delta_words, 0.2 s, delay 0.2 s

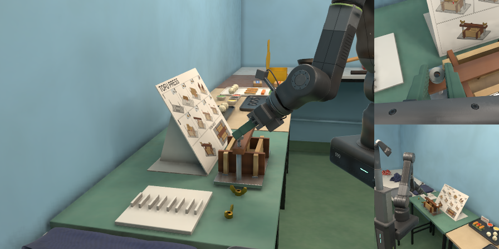R 132 290 967, -65 64 40, 52 0 85, 22. Base. Camera 438, -1 26 97, 100 3 0

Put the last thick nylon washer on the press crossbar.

R down 11 tipaway 0 close 21
